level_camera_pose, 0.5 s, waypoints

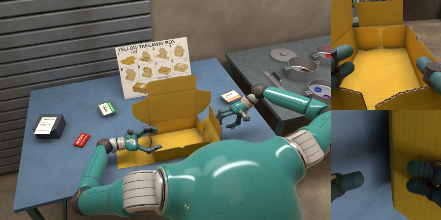R 246 937 900, -63 76 -15, -74 -64 -17, 46, tips 0 -33 131, 12 30 131, -12 30 131. L -69 936 823, 97 6 23, 22 11 -97, 76, tips 0 46 146, 12 -47 147, -12 -47 147. Base. Camera 1029, -2 68 74, 100 3 0
R562734475437576485426436483046t500500500i500500500m500500500 L483734456597506523522511403076t500500500i500500500m500500500 B500500500

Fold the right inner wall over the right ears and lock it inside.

R543732471438578486425437482044t500502499i500501500 L483737455597506523522512403078t500501500
